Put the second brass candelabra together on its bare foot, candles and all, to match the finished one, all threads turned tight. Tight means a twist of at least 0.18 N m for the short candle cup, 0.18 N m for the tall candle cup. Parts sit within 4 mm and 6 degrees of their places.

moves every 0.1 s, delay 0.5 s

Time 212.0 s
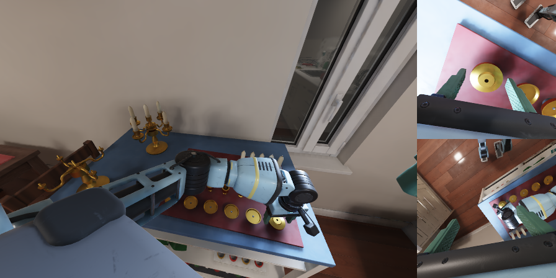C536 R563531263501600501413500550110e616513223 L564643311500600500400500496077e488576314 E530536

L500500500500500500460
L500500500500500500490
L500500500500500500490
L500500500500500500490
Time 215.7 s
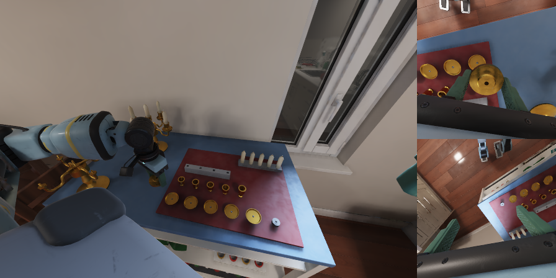C536 R563531263501600501413500550110e617513223 L449609333500600501419500559058e377550305 E530536

L449489511500509500500
L448491511500509500500
L447492510500509501500
L448493511500509501500
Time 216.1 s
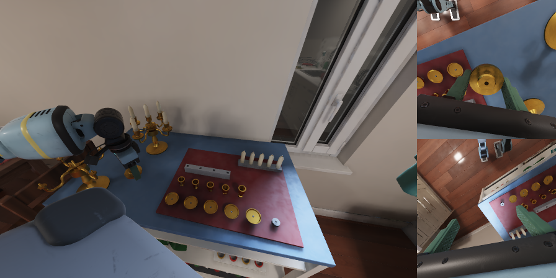C536 R563531263501600501413500550110e617513223 L426604338501600501428500569058e365546289 E530536

L448494511500508500500
L447496511500508500500e498501492
L448497511501509501500e499503496
L452499510501510501500
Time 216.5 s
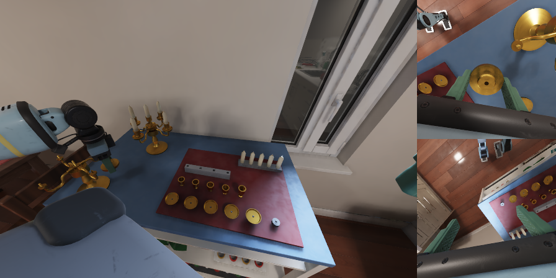C536 R563531263501600501413500550110e617513223 L403600342501600501438500578058e361546277 E530536

L458502509500509501500
L471508506500505501500
L484511504
L493507502
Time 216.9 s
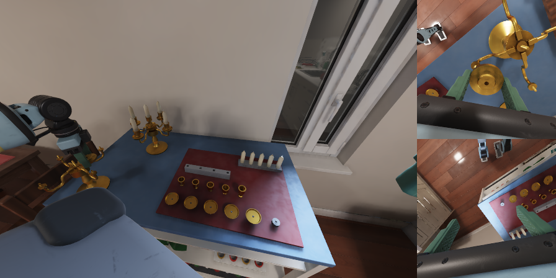C536 R563531263501600501413500550110e617513223 L379598347501600500449500586058e359544272 E530536

hold
hold
hold
L501501500
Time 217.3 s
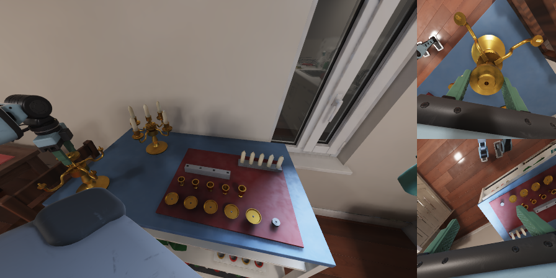C536 R563530263501600501413500550110e617512223 L361599350500600501459499591058e359544272 E530536

L502502500500501499500
L503503500
L502504500
L500505500
L500505500
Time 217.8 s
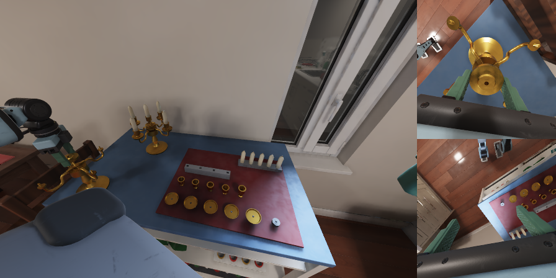C536 R563531263501600501413500550110e616513223 L359601350499600501459499591058e359545273 E530536

L500504500
L500504500
L500504500
L501504500
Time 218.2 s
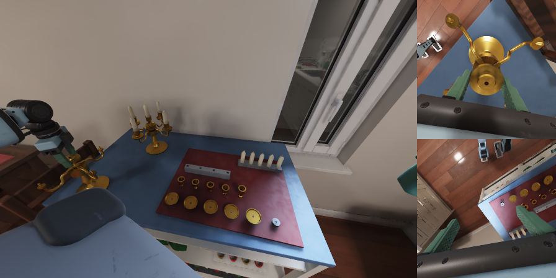C536 R563531263501600501413500550110e616513223 L360603350500600501460499592058e359545273 E530536

L501504500
L500505500
L500505500
L500504500
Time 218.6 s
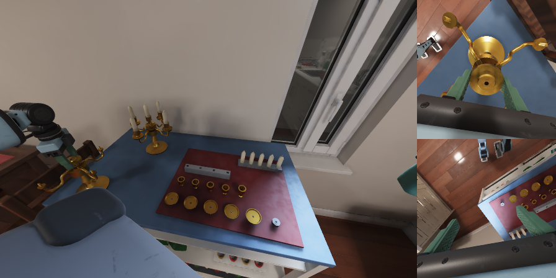C536 R563531263501600501413500550110e616513223 L360605350500600501460499592058e359545273 E530536

L500504500
L500504500
L500503499
hold
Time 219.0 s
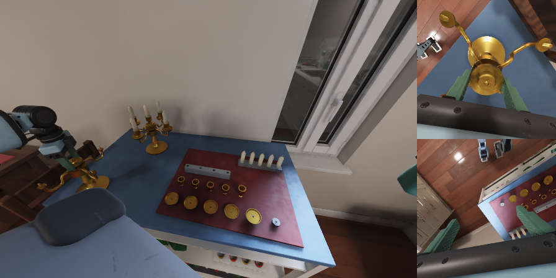C536 R563531263501600501413500550110e616513223 L360607350500600501460499592058e360545273 E530536

hold
hold
L500500500500500500513
hold
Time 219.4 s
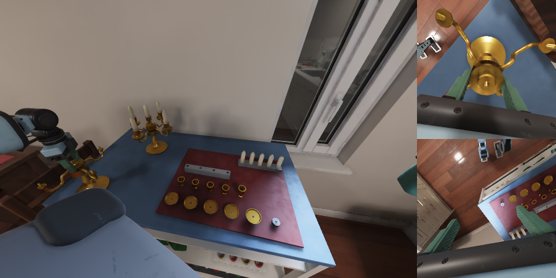C536 R563531263501600501413500550110e616513223 L360610350500600501460499592058e360545273 E530536

hold
hold
L501498500
L500488500
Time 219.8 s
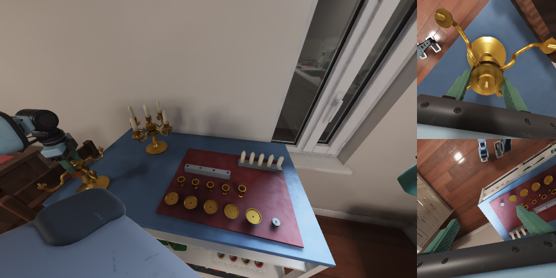C536 R563531263501600501413500550110e616513223 L360610350500600501460499592058e360545273 E530536

L501478500500500500503e499502498
L508474499
L518475497
L531484493
L544492491
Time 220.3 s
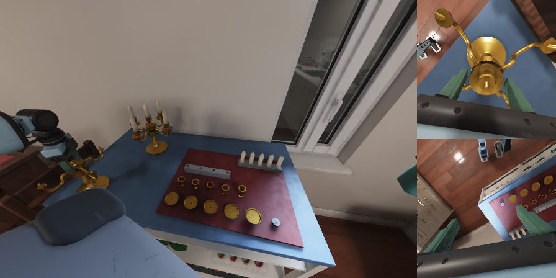C536 R563531263501600501413500550110e616513223 L360609350500600501460499592071e360545273 E530536

L550499490
L552502490e502503507
L552506491
L551509491
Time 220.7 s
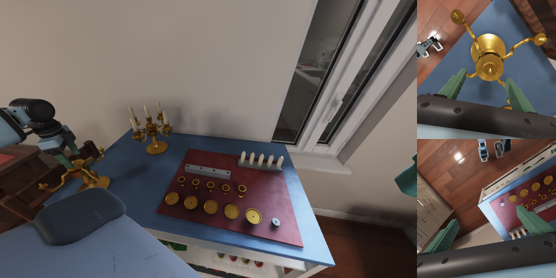C536 R563531264501600501413500550110e617513223 L364600350500600501460499592074e359545272 E530536

L551513490499500500500
L550516490
L549520491
L547522492
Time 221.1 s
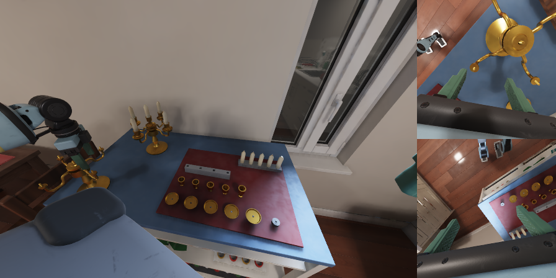C536 R563531263501600501413500550110e617513223 L385598346500600501460499592074e359545273 E530536

L546525492
L545527492
L545528491
L545527491
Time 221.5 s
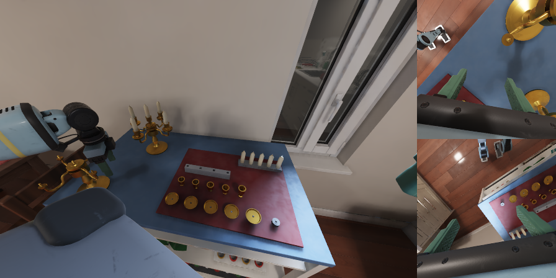C536 R563531263501600501413500550110e617513223 L407603342500600500460499592074e362545280 E530536

L545527492
L544527492
L541527493e530514531
L536527494500499500500
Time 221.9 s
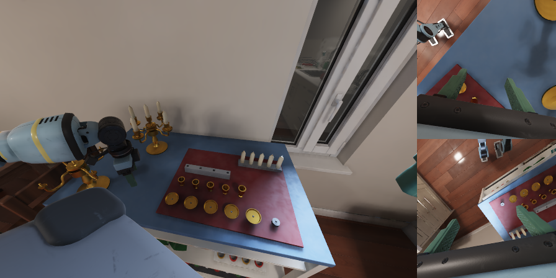C536 R563531263501600501413500550110e617513223 L428614338500600500460500592074e367548292 E530536

L526523496
L515519496
L506511498
hold
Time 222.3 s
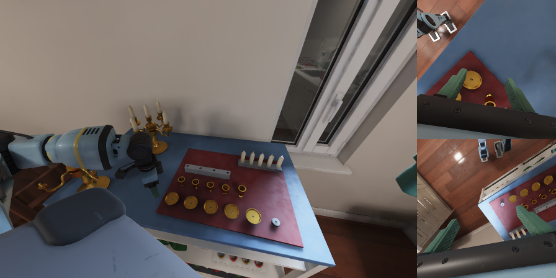C536 R563531263501600501413500550110e617513223 L448627335500600500460500592074e378554307 E530536

hold
hold
L500506501500501499500
L500512501
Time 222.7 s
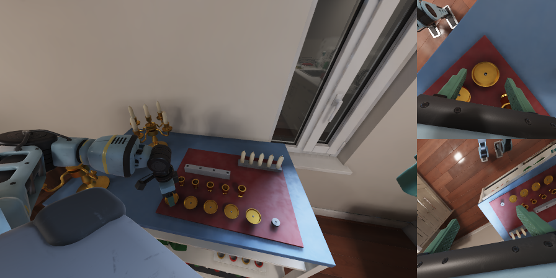C536 R563531263501600501413500550110e616513223 L459637332500600500459500591074e388559315 E530536

L500513501
L500511501
L500507500
hold
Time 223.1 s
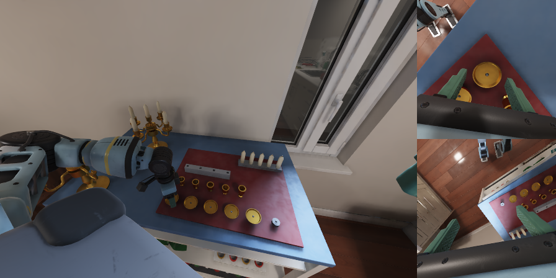C536 R563531263501600501413500550110e616513223 L460638332500600500459500591074e388560316 E530536

hold
L499499500501500500460
L499499500501500500460
L500500500500500500460
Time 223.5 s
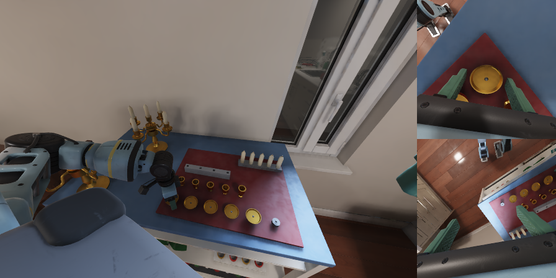C536 R563531263501600501413500550110e616513223 L460643333501600500460500592074e389561316 E530536

L500500500500500500460
L500500500500500499490
L500500500500500499490
L500501500500500500490
hold
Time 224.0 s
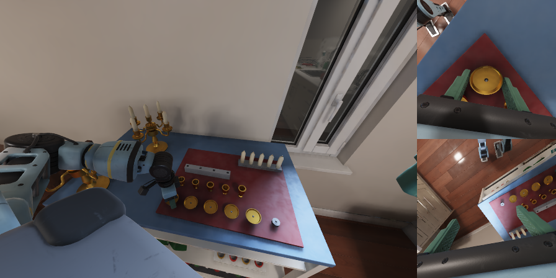C536 R563531263501600501413500550110e616513223 L460643333501600501460500592057e389561316 E530536

hold
hold
hold
L500489500
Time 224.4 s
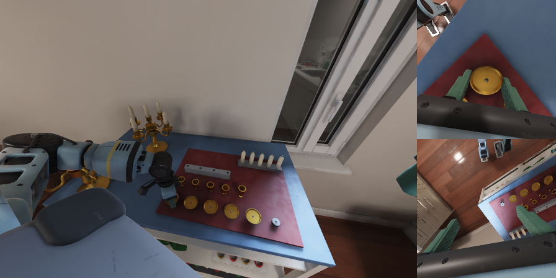C536 R563531263501600501413500550110e616513223 L460643333501600501460500592057e388561316 E530536

L498478500
L488473502
L476474504
L466473507
L459473507
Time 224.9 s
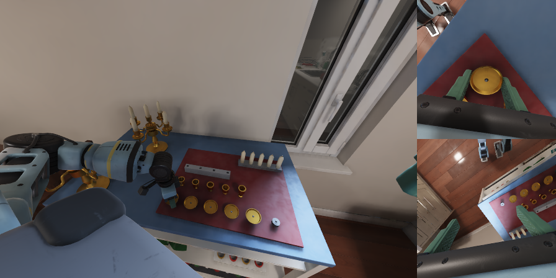C536 R563531263501600501413500550110e616513223 L459643333501600501460500592057e389561316 E530536

L457473508
L456473508
L456473508
L457473508
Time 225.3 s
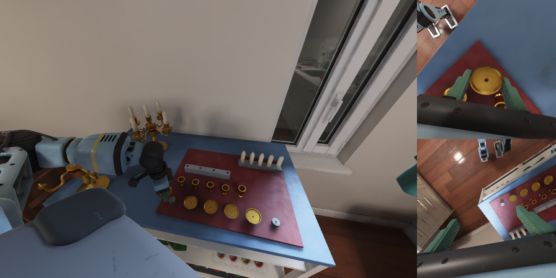C536 R563531263501600501413500550110e616513223 L452631334501600501460500592057e383557311 E530536

L457473508e485496472
L456474508e487497472
L455476508e489496474
L454479508499500501500
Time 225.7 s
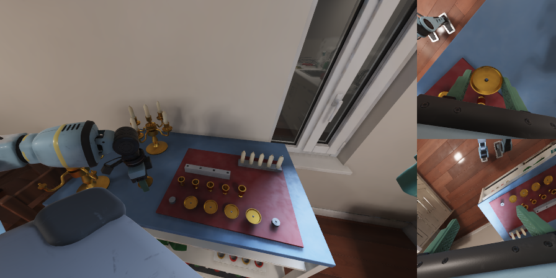C536 R563531263501600501413500550110e617513223 L433619337502600501460500592057e370550297 E530536

L453480509
L452484509
L451488509
L450491509e497500489
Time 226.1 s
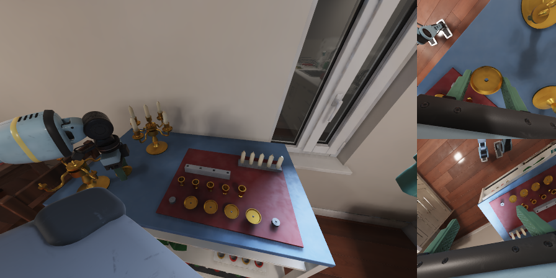C536 R563531263501600501413500550110e617513223 L414608341502600501460500592057e363547284 E530536

L449494510e498502493
L450497510e499502497
L454499509
L460503507
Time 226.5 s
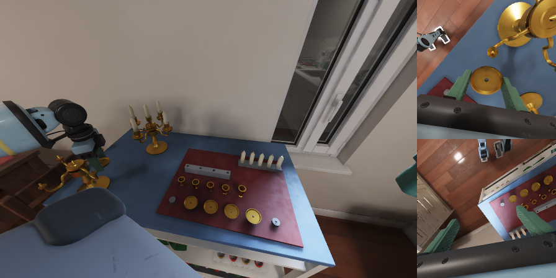C536 R563531263501600501413500550110e617513223 L393600345501600500460500592057e360545275 E530536

L472507505
L483510504
L493507502
hold
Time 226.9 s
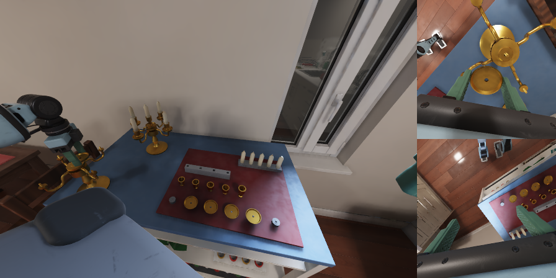C536 R563531263501600501413500550110e617513223 L371598348501600500460500592057e359545272 E530536

L500500500
L500500500
hold
L501502500
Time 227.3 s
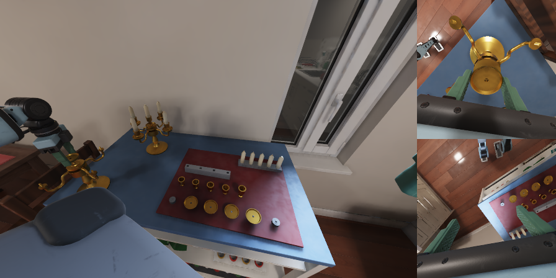C536 R563531263501600501413500550110e617513223 L360601350501600500460500592057e360545273 E530536

L500504500501500500500
L500505500
L500504500
L500504500
L500505500
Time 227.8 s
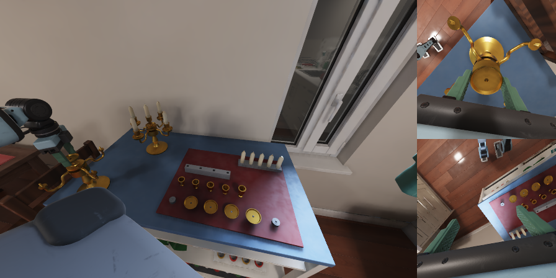C536 R563531263501600501413500550110e617513223 L360601350501600501460500592057e360545273 E530536

L500505500
L500505500
L500505500
L500504500
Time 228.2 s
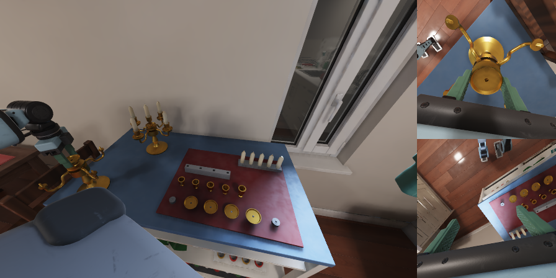C536 R563531263501600501413500550110e617513223 L360603350500600501460499592057e359545273 E530536

hold
hold
L501500500
hold
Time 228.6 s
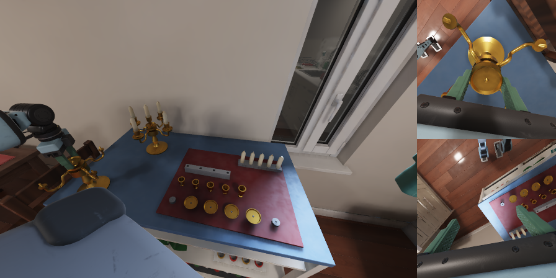C536 R563531263501600501413500550110e617513223 L360605350500600501460499592057e359545273 E530536

L500500500500500500512
hold
hold
hold
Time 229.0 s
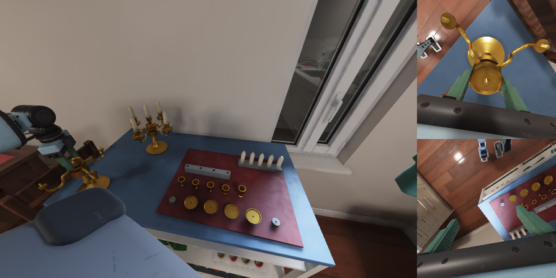C536 R563531263501600501413500550110e617513223 L360607350500600501460499592057e359545273 E530536

L500498500
L500489500
L503480500500499500482
L514480499
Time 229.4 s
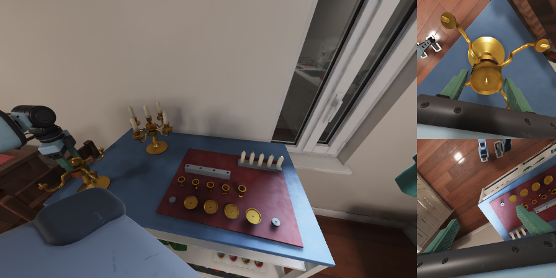C536 R563531263501600501413500550110e617513223 L360607350500600501460499592069e359545273 E530536

L527485498500498501500e500502500
L539492497500496501500e501502503
L547498497500496500500e501503504
L551501496499496499500
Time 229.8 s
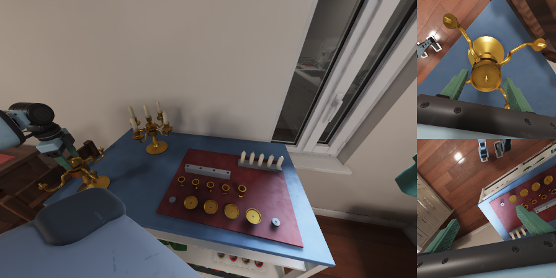C536 R563531263501600501413500550110e617513223 L360603350501600501460499591069e359545273 E530536

L552503497499495499500
L551505496500495500500
L551505496500496500500
L551506496500496500500
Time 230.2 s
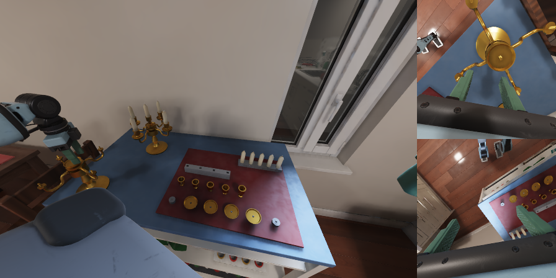C536 R563531263501600501413500550110e616512223 L373597349499600502456498590051e359544272 E530536

L551508497500496500500
L550508498500495499500
L550509497500495499500
L550510496500496500500
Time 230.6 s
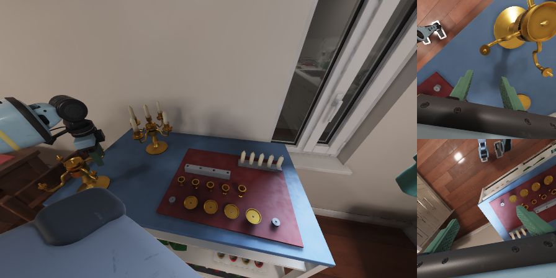C536 R563531263501600501413500550110e617513223 L396599348499600502449498586051e361545278 E530536

L550510497499496500500
L550510497499496500500
L550510497500496500500
L550509497501495499500e528508531
